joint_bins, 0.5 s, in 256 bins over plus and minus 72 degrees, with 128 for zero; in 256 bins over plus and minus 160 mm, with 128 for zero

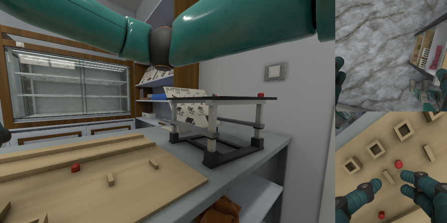R joints 105 35 -67 98 91 -95 38, 441 17 101, 2 0 -100, 67 74 2, 26, tips 0 -22 146, 12 21 147, -12 21 147. L joints 147 22 105 74 67 95 -155, 510 465 354, 26 0 -97, -1 -100 0, 126, tips 0 75 145, 12 -74 147, -12 -74 147. Torso joints 442. Base. Head -46 6. Camera 169 -66 184, 69 -71 -10, -72 -70 0

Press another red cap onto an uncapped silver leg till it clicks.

126 123 125 123 123 131 127 52 128 128 128 128 128 128 128 128 128 128 128 128 128 128 128 128 255 128 128 128 128 128 128 128 128 128 128 128 128 128 128 128
